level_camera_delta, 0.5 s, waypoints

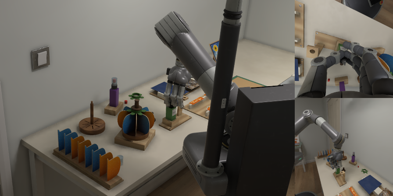R 179 926 1739, -7 99 -13, -42 -14 -90, 0, tips 0 -10 173, 30 5 175, 0 9 176, -30 21 179. Base. Camera 1050, 2 46 89, 100 -5 0

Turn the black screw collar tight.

R499501502500499500512t500490501i500513501m500511501r500508500 B500500500
